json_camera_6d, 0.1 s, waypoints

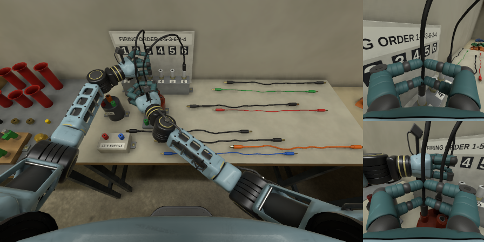R -165 -136 601, -50 -73 47, 87 -41 28, 0, tips 19 -8 109, 19 8 109, -19 9 109, -19 -8 109. L -129 -260 652, 77 -53 35, 64 65 -42, 0, tips 19 7 109, 19 -9 109, -19 -6 108, -19 7 108. Base. Head 0 57. Camera 573, 0 -55 -84
{"right": {"position": [-0.165, -0.136, 0.601], "rotation": [0.007, -0.549, -0.836, 0.869, -0.411, 0.277], "gripper": 0.000, "thumb": [0.019, -0.008, 0.109], "index": [0.019, 0.008, 0.109], "middle": [-0.019, 0.009, 0.109], "ring": [-0.019, -0.008, 0.109]}, "left": {"position": [-0.129, -0.260, 0.652], "rotation": [0.002, -0.543, -0.840, 0.636, 0.649, -0.418], "gripper": 0.000, "thumb": [0.019, 0.007, 0.109], "index": [0.019, -0.009, 0.109], "middle": [-0.019, -0.006, 0.108], "ring": [-0.019, 0.007, 0.108]}, "base": [0.000, 0.000, 0.000], "head": [0.002, 0.993]}

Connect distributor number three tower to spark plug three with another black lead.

{"right": {"position": [-0.164, -0.133, 0.613], "rotation": [-0.003, -0.548, -0.836, 0.871, -0.413, 0.268], "gripper": 0.000, "thumb": [0.019, 0.002, 0.101], "index": [0.019, -0.006, 0.097], "middle": [-0.019, -0.006, 0.097], "ring": [-0.019, 0.006, 0.097]}, "left": {"position": [-0.130, -0.256, 0.662], "rotation": [0.006, -0.555, -0.832, 0.644, 0.639, -0.421], "gripper": 0.000, "thumb": [0.019, -0.002, 0.101], "index": [0.019, 0.006, 0.097], "middle": [-0.019, 0.006, 0.097], "ring": [-0.019, -0.006, 0.097]}, "base": [0.000, 0.000, 0.000], "head": [-0.001, 0.993]}
